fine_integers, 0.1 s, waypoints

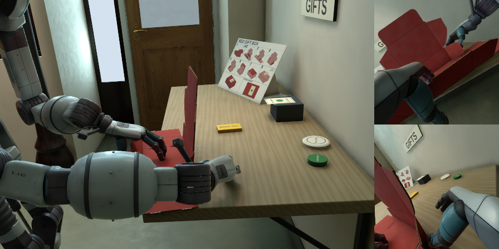R 707 -154 31, -31 78 -55, 93 37 0, 79, tips 22 10 153, 30 109 155, 6 110 154. L 500 -6 2, 31 2 -95, -95 -3 -31, 101, tips 21 2 153, 30 -118 154, 7 -121 154. Base. Camera 699 -1012 517, -4 93 -36, 100 2 -7
70735,-15449,3117,-12521,-18515,-6810,7863,2154,1045,15274,3027,10915,15451,589,10980,15445,49971,-631,224,-20786,20158,-3118,10073,2107,190,15304,2977,-11791,15420,664,-12053,15421,0,0,0

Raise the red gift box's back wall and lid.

68535,-14833,3097,-12663,-18355,-6954,8203,2163,836,15274,3024,10932,15450,593,10996,15447,49918,-545,-878,-21032,20483,-2704,9974,2108,178,15308,2970,-11792,15417,787,-11891,15630,-36,-2,3
